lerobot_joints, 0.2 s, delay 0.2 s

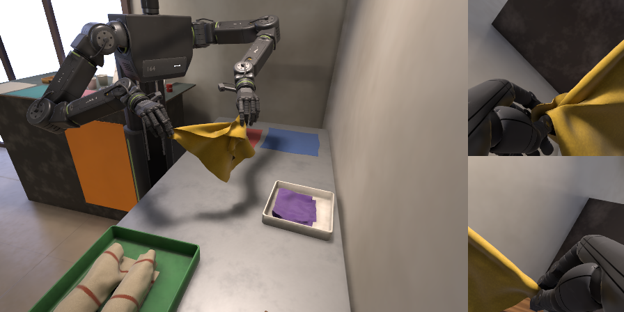R joints 0 45 -17 137 -8 -56 64, 496 -218 1096, 64 14 -76, 77 -17 61, 0, tips 12 33 106, 17 43 106, 5 42 106, -11 39 103, -23 40 92. L joints 99 30 -119 104 8 -28 98, 582 -18 1097, 36 -30 -88, -67 57 -47, 0, tips 18 -56 95, 18 -66 106, 4 -35 103, -11 -38 102, -23 -40 91. Torso joints 841. Base. Camera 1092 -549 1383, -63 61 -48, 69 73 3
{"right_j1.pos": -0.4, "right_j2.pos": 45.0, "right_j3.pos": -17.0, "right_j4.pos": 137.3, "right_j5.pos": -8.4, "right_j6.pos": -56.5, "right_j7.pos": 64.4, "right_grip.pos": 0, "right_thumb_x.pos": 11.7, "right_thumb_y.pos": 33.0, "right_thumb_z.pos": 106.0, "right_index_x.pos": 16.8, "right_index_y.pos": 43.4, "right_index_z.pos": 105.8, "right_middle_x.pos": 5.5, "right_middle_y.pos": 41.8, "right_middle_z.pos": 106.0, "right_ring_x.pos": -10.6, "right_ring_y.pos": 38.5, "right_ring_z.pos": 102.5, "right_little_x.pos": -23.2, "right_little_y.pos": 40.2, "right_little_z.pos": 92.1, "left_j1.pos": 99.3, "left_j2.pos": 30.0, "left_j3.pos": -118.9, "left_j4.pos": 104.0, "left_j5.pos": 7.8, "left_j6.pos": -28.1, "left_j7.pos": 97.8, "left_grip.pos": 0, "left_thumb_x.pos": 18.1, "left_thumb_y.pos": -55.9, "left_thumb_z.pos": 95.1, "left_index_x.pos": 17.8, "left_index_y.pos": -66.2, "left_index_z.pos": 106.3, "left_middle_x.pos": 4.4, "left_middle_y.pos": -35.1, "left_middle_z.pos": 102.9, "left_ring_x.pos": -11.0, "left_ring_y.pos": -38.1, "left_ring_z.pos": 101.7, "left_little_x.pos": -23.2, "left_little_y.pos": -39.7, "left_little_z.pos": 91.3, "t1.pos": 841.0, "forward.pos": 0.0, "left.pos": 0.0, "turn_left.pos": 0.0}

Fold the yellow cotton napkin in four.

{"right_j1.pos": -1.4, "right_j2.pos": 45.8, "right_j3.pos": -16.0, "right_j4.pos": 137.6, "right_j5.pos": -8.0, "right_j6.pos": -55.9, "right_j7.pos": 64.7, "right_grip.pos": 0, "right_thumb_x.pos": 15.7, "right_thumb_y.pos": 63.6, "right_thumb_z.pos": 92.3, "right_index_x.pos": 16.2, "right_index_y.pos": 27.8, "right_index_z.pos": 99.3, "right_middle_x.pos": 4.2, "right_middle_y.pos": 33.5, "right_middle_z.pos": 101.7, "right_ring_x.pos": -10.5, "right_ring_y.pos": 38.9, "right_ring_z.pos": 102.5, "right_little_x.pos": -23.2, "right_little_y.pos": 40.3, "right_little_z.pos": 91.7, "left_j1.pos": 99.3, "left_j2.pos": 30.0, "left_j3.pos": -118.9, "left_j4.pos": 104.0, "left_j5.pos": 7.8, "left_j6.pos": -28.2, "left_j7.pos": 97.8, "left_grip.pos": 0, "left_thumb_x.pos": 15.7, "left_thumb_y.pos": -59.5, "left_thumb_z.pos": 92.7, "left_index_x.pos": 17.8, "left_index_y.pos": -62.4, "left_index_z.pos": 105.9, "left_middle_x.pos": 4.3, "left_middle_y.pos": -33.2, "left_middle_z.pos": 101.8, "left_ring_x.pos": -10.9, "left_ring_y.pos": -38.8, "left_ring_z.pos": 101.6, "left_little_x.pos": -23.2, "left_little_y.pos": -39.6, "left_little_z.pos": 91.2, "t1.pos": 841.0, "forward.pos": -0.2, "left.pos": 0.2, "turn_left.pos": 0.0}
